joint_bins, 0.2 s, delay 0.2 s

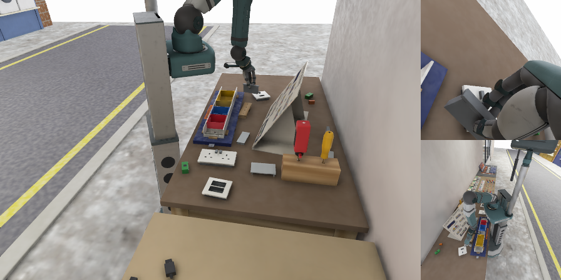R joints -30 54 131 -44 -18, 423 211 98, 14 -14 -98, 72 70 1, 9, tips 16 34 124, 23 58 126, 7 58 125. Torso joints 865. Base. Camera -164 -1141 688, 21 81 -54, 96 -27 -3

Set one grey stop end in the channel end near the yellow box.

126 123 131 130 128 0 128 128 128 128 128 128 128 128 128 128 128 128 128
